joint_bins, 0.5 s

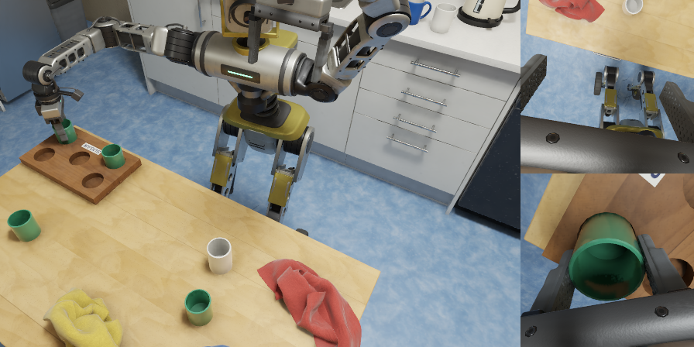R joints 124 101 -122 101 -96 93 -128, 312 -528 863, 0 -1 -100, 76 65 -1, 58. L joints 161 27 -119 62 -45 115 -153, 383 219 1322, 21 -2 -98, -9 -100 0, 110. Torso joints 337. Base. Camera 960 422 1691, -64 -27 -72, -40 92 1

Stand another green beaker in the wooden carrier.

124 128 124 127 127 121 128 123 128 128 128 128 128 128 128 255 128 128 128 128
